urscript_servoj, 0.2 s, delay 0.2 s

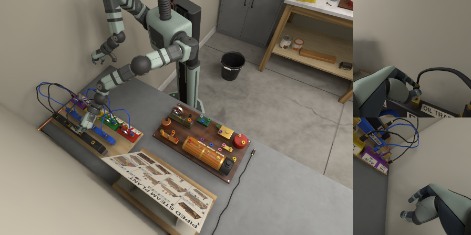R joints 146 -4 31 132 61 13 43, 462 -218 158, 14 -33 -93, 89 -37 27, 14, tips 12 21 105, 13 58 105, 6 36 62, -8 34 56. L joints 107 4 39 59 41 29 49, 769 160 159, 76 -27 -59, -45 -88 -17, 1, tips 13 -31 104, 13 -51 106, 6 -38 53, -8 -37 46. Torso joints 736. Base. Camera 620 849 994, -29 -43 -86, -78 63 -5
servoj([2.5458, -0.0747, 0.5350, 2.3070, 1.0622, 0.2214, 0.7488]) # right
rq_move(211) # right
set_thumb([0.012, 0.021, 0.105]) # right
set_index([0.013, 0.058, 0.105]) # right
set_middle([0.006, 0.036, 0.062]) # right
set_ring([-0.008, 0.034, 0.056]) # right
servoj([1.8631, 0.0771, 0.6743, 1.0345, 0.7154, 0.5135, 0.8553]) # left
rq_move(251) # left
set_thumb([0.013, -0.031, 0.104]) # left
set_index([0.013, -0.051, 0.106]) # left
set_middle([0.006, -0.038, 0.053]) # left
set_ring([-0.008, -0.037, 0.046]) # left
set_torso([0.736])
set_base([0.000, 0.000, 0.0000])

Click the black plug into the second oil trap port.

servoj([2.5446, -0.0740, 0.5339, 2.3023, 1.0610, 0.2200, 0.7438]) # right
set_middle([0.006, 0.037, 0.062]) # right
set_ring([-0.008, 0.033, 0.055]) # right
servoj([1.8537, 0.0738, 0.6729, 1.0254, 0.7134, 0.5075, 0.8527]) # left
rq_move(255) # left
set_thumb([0.017, -0.064, 0.085]) # left
set_index([0.020, -0.017, 0.085]) # left
set_middle([0.006, -0.038, 0.052]) # left
set_base([0.000, 0.000, -0.0004])
